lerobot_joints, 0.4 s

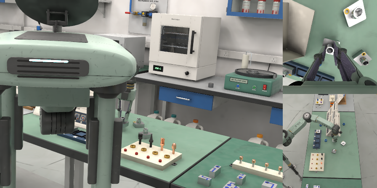R joints -9 105 90 85 78 95 -55, 704 -300 72, 3 8 -100, -34 -94 -9, 22. Torso joints 608. Base. Camera -1010 -48 584, 96 -19 -22, -18 -98 7
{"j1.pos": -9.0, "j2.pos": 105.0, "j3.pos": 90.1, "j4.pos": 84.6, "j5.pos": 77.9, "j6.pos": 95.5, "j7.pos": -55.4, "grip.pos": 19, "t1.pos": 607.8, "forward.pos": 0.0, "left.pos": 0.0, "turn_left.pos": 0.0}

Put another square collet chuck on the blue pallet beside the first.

{"j1.pos": -14.0, "j2.pos": 109.2, "j3.pos": 87.3, "j4.pos": 96.7, "j5.pos": 71.2, "j6.pos": 95.3, "j7.pos": -84.7, "grip.pos": 11, "t1.pos": 608.0, "forward.pos": 0.0, "left.pos": 0.1, "turn_left.pos": 0.0}
